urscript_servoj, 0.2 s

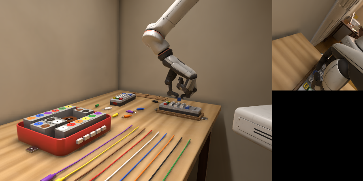R joints -32 33 100 -45 94 133, 495 171 63, 6 2 -100, -51 -86 -4, 0, tips 24 49 156, 27 78 158, 9 64 89, -14 60 79, -31 60 72. Torso joints 493. Base. Camera -249 635 281, 92 -32 -21, -32 -95 3
servoj([-0.5547, 0.5708, 1.7469, -0.7915, 1.6332, 2.3289])
rq_move(255)
set_thumb([0.024, 0.049, 0.156])
set_index([0.027, 0.078, 0.158])
set_middle([0.009, 0.064, 0.089])
set_ring([-0.014, 0.060, 0.079])
set_little([-0.031, 0.060, 0.072])
set_torso([0.493])
set_base([0.000, 0.000, 0.0000])

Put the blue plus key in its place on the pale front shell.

servoj([-0.4956, 0.5404, 1.8018, -0.6726, 1.6611, 2.4815])
set_thumb([0.025, 0.063, 0.149])
set_index([0.028, 0.067, 0.151])
set_little([-0.030, 0.059, 0.072])
